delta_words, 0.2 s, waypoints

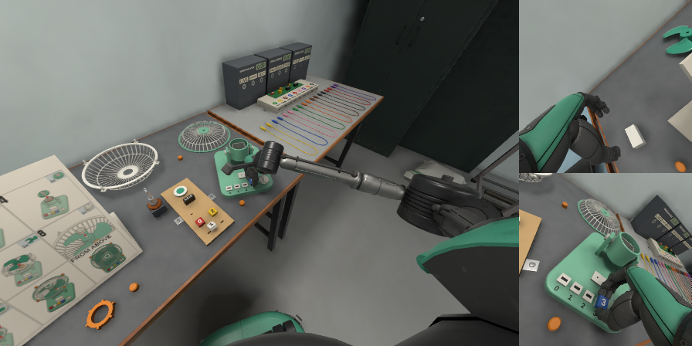R -11 486 432, 1 100 3, -31 -2 95, 17, tips 14 29 124, 25 61 124, 8 61 124, -10 43 56, -22 42 51. L -803 366 -69, 0 100 0, 66 0 -75, 62, tips 15 -8 124, 24 -86 126, 6 -85 125, -10 -40 66, -21 -40 59. Base. Camera 530, 2 72 69, 100 -3 0

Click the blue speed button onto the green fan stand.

R right 4 down 19 away 1 tipnear 1 tipright 1 close 15t506539482i496484493m497482493r500500500l501500500 L away 3 tipaway 0 open 1t500500500i500500500m500500500r500500500l500500500 B500500500
